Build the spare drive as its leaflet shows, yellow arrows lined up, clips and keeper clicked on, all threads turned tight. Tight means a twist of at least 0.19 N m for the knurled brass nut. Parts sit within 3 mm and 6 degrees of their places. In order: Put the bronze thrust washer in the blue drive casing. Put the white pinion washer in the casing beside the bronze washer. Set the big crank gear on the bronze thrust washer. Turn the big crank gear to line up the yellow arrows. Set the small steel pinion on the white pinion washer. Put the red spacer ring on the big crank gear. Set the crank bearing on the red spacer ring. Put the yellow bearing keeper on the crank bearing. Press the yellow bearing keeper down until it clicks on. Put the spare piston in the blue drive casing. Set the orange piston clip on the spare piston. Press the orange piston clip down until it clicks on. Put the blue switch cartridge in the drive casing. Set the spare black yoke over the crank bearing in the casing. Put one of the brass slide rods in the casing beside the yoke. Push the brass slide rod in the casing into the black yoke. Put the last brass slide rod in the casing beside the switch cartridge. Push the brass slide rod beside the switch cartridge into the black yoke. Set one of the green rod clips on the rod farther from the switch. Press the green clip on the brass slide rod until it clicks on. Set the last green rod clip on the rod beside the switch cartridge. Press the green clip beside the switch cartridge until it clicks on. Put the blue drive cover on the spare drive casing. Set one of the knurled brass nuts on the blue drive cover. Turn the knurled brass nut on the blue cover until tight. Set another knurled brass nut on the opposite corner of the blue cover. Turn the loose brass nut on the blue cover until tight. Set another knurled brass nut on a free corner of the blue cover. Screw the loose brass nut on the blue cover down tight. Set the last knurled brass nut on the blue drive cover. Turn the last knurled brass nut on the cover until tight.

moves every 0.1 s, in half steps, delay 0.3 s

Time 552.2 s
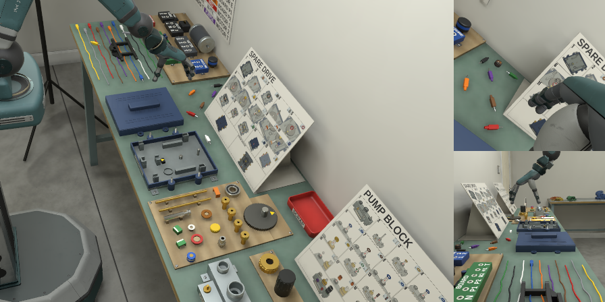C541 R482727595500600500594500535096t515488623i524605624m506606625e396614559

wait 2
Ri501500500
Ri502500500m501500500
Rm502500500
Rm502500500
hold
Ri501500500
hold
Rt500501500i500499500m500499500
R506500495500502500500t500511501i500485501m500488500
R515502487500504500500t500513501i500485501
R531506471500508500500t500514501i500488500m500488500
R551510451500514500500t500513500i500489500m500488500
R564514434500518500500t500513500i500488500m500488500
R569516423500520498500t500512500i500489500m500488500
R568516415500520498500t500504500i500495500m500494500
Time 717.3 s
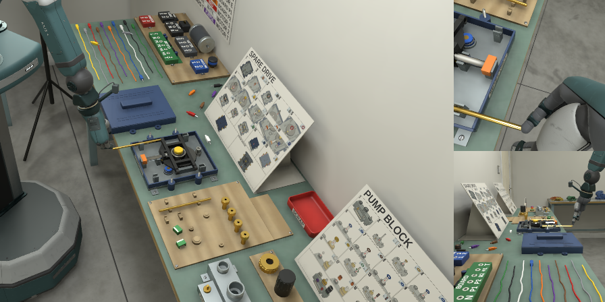C541 R437757540522584550515548413005t515532624i516562625m507543570e379624556

R532500515500494500500
R536498515500494500500
R536498515500494500500
R534498515500494500500
R527498511500494500500
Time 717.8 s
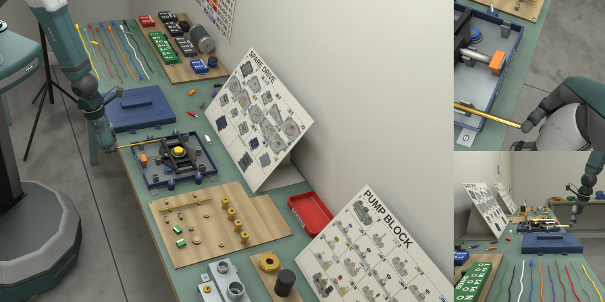C541 R442760543519584551518548414006t515532624i516562625m506544574e383626557

R521498510
R517498508500498498500
R511498507500498498500
R506500503
hold
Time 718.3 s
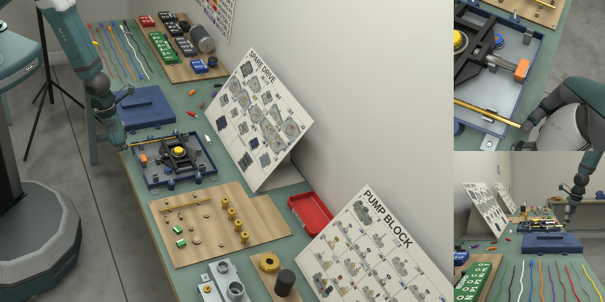C541 R450760546516584552522548415006t515532624i516562625m506544574e386628558

hold
hold
R502498502
R506500503500498500500i500499500
R511500505i499499500
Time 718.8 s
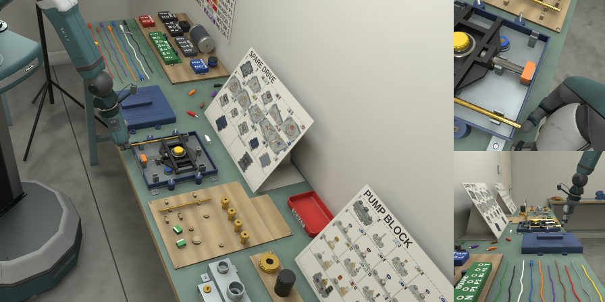C541 R451760547517584552523548415006t515532624i516562625m506544574e387629559

R513500505500498500500
R513500505500498500500
R513500507500498500500
R513500505500498500500
R508500503
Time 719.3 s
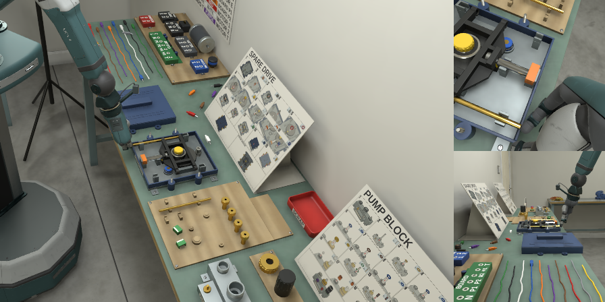C541 R453760547516584552524548416005t515532624i515562625m506544574e388629559

R504500502
hold
hold
R502500502
R506500503500498500500
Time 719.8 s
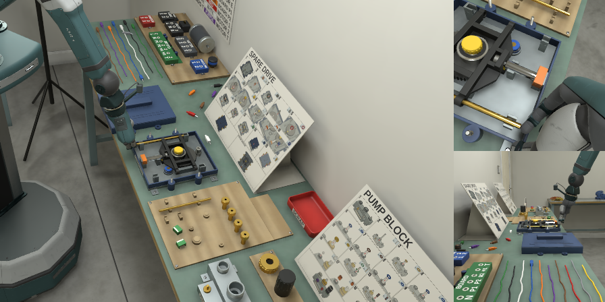C541 R456760549515584552526548416005t515532624i515562625m506544574e389630560

R508500503
R508500503
R508498503
R506498503500498500500
hold
hold
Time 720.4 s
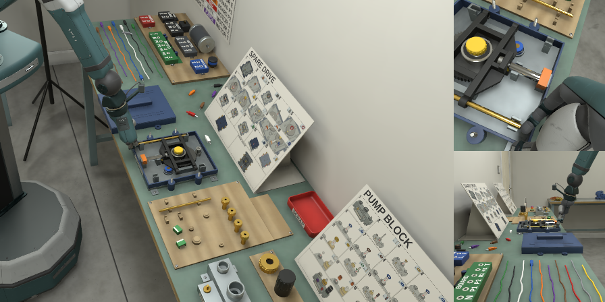C541 R457760549515584553526548416005t515532624i515562625m506544574e390631560

hold
R496492498
R495480494500502500500
R506466481500502498500
R525460463498500496500t500499500i500501500
R544468439495500494500
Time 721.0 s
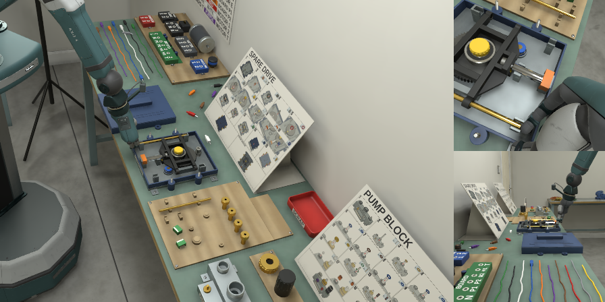C541 R458759549514584553527548416005t515532624i515562626m506544574e389631560

R559480420493500493500
R566492411491498491500
R568496409491498491500
R566498409491498491500
R566500409489498491500
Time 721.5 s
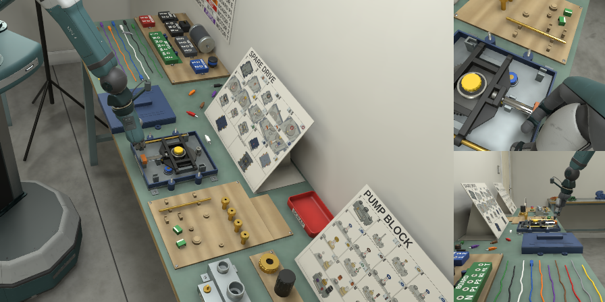C541 R466751538518585550528544415006t515531624i515562625m506544574e388631557

R568502409489496491500
R568504409489496491500
R568506409489496491500
R564512411489496491500
R560522418489496493500
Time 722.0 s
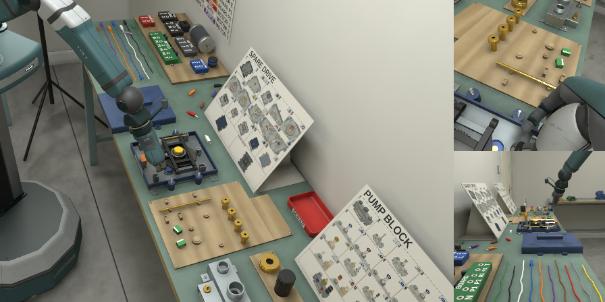C541 R485751512523588542534534412007t515531624i515562625m506544574e397646545

R552532431489496493500
R532534455
R514530479496498496500
R503518494
hold
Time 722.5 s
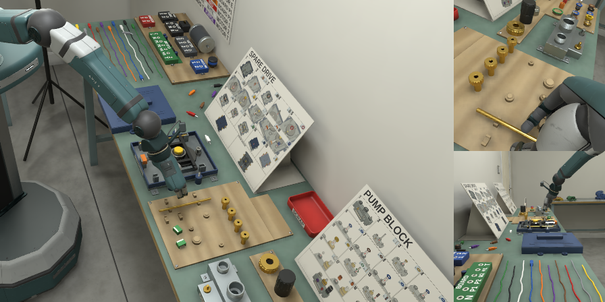C541 R501756492526590536539524411007t515531624i515562625m506544574e404666537

hold
hold
R498508498
R498516498
R498524498
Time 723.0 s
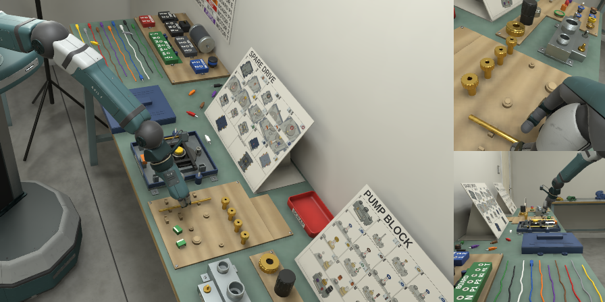C541 R501760490526590535540523411007t515531624i515562625m506544574e404668536

R500528500
R500526500
R500520500
hold
hold
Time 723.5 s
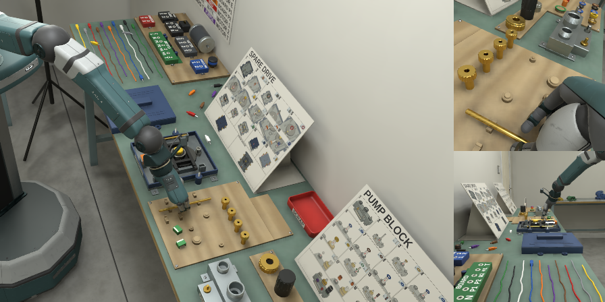C541 R501765490526590535540523411007t515531624i515562625m506544574e405671536

Rt500504500i500495500
hold
Rt500504500i501495500
R500500500t500504500i501495500
Ri501495500
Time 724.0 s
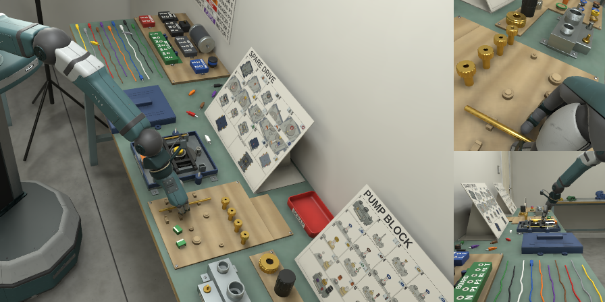C541 R501767490526590535540523411002t515534624i516559626m506544574e405673536

Rt500504500
Rt500504499i500495498
Rt501509497i502490496m500500497
Rt501514495i502486494
Rm501500497
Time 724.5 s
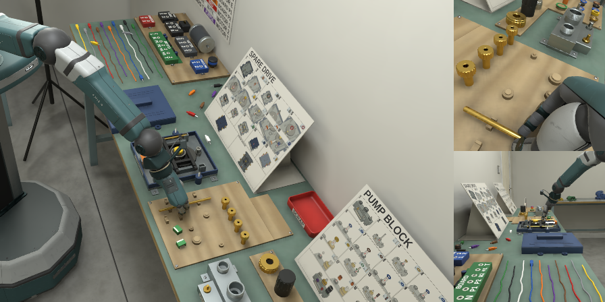C541 R501766490526590535539523411000t515536625i516555626m506544574e405673536

R500500500t501514495i502486495m501500497
Rm500500497
Rm500500497
R500498500
R500490500m500500497
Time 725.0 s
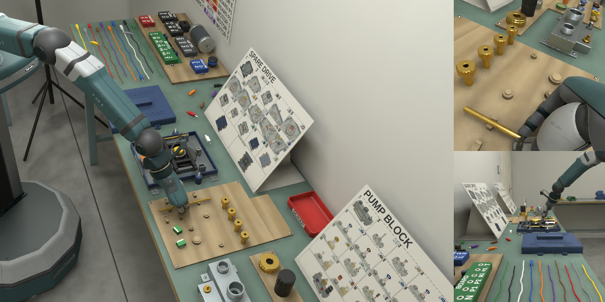C541 R501767490526590535539523411000t515537624i516554626m507544569e405673536

R498476500
R492454505i503485494m500500497
R481438512
R459440528
R438454542502500502500t503514495m500501498
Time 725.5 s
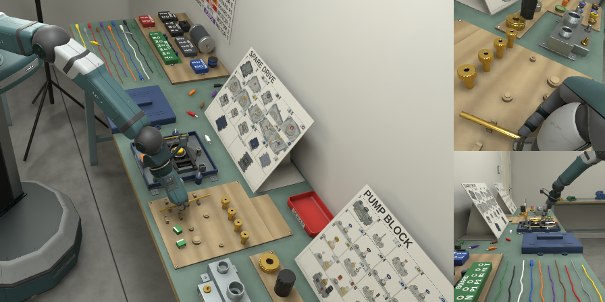C541 R501762490527590535539523411000t515538624i516554626m506544565e404668536

R434474547
R442490542502500502500
R444500540502500502500
R440506542
R436514544502500502500
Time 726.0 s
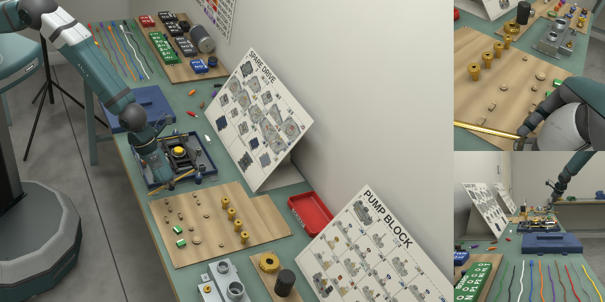C541 R487752499527590535539523411000t514538624i518554626m506545562e396648541

R442524542
R463528528t505514495i501486494
R483526514
R496516504
R500506500
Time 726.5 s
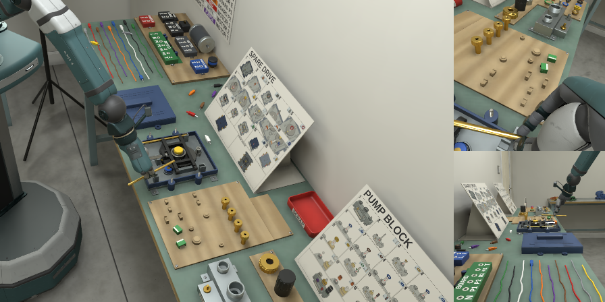C541 R473756509526590536539524411000t514538624i518554626m506545562e392640544

hold
hold
R502500500505502508500
R502502498511506513500
R502504496516508519500
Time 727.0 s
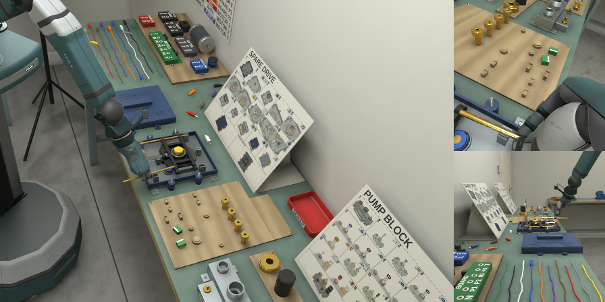C541 R472758510526590536539525411000t516537624i517554626m506545562e392640544

R502504496516510523500
R502504496516508523500
R502506498514508519500
R502510500
R502510500
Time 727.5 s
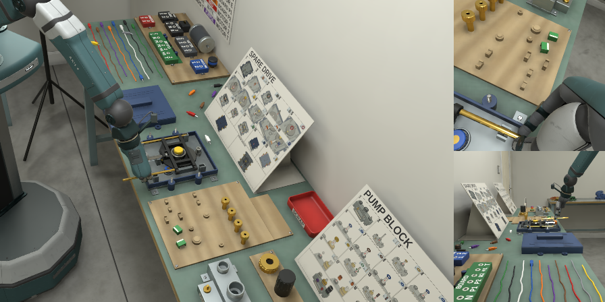C541 R472759509516588545529540413000t516537624i517554626m506545562e394643543

hold
R500502500
hold
hold
R500500500498498498500
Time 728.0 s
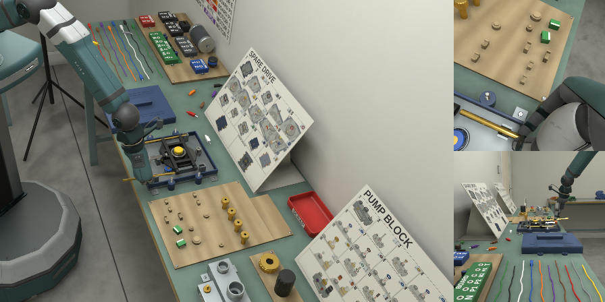C541 R472761509511587548524545414000t516537624i517554626m506545562e396647542

R500500500498498496500
R500498500495498494500
R498498500495496494500
hold
R500500500500500498500
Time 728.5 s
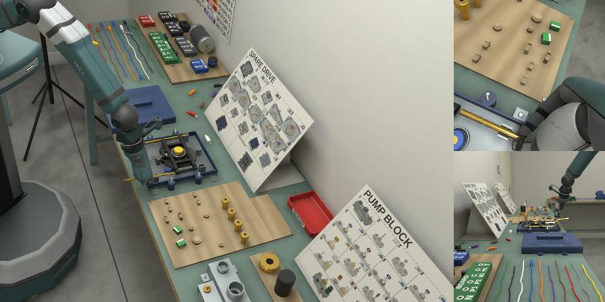C541 R473761509512587547525543414000t516537624i517554626m506545562e396647542

hold
hold
R500498502
R500496502
R502496502
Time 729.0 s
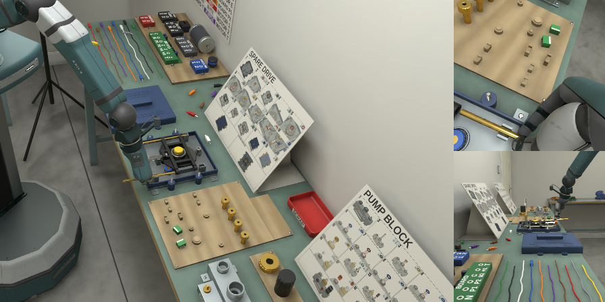C541 R473761509514588546527541413000t516537624i517554626m506545562e396646542

R504498502500498500500
R506500501
R506500503
R506500503
R506500503500498500500
